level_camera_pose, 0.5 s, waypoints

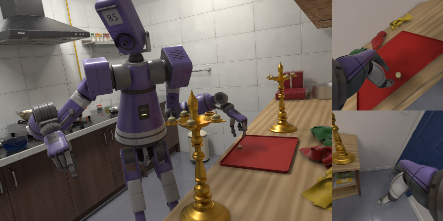R -343 311 781, 24 97 8, 32 0 -95, 52, tips 15 1 125, 15 93 126, 6 43 74, -10 40 66. L 334 432 1291, -4 100 -6, -74 1 67, 18, tips 15 -24 125, 16 -70 126, 6 -43 74, -10 -40 66. Base. Camera 505, -2 19 98, 99 12 0
R414578445524597508532500405052t500500500i500500500m500500500r500500500 L583608573496600494426501567018t500500500i500500500m500500500r500500500 B500500500

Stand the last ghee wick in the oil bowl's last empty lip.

Rm500501500 L582618567496600494428501570012t500495500i500504500
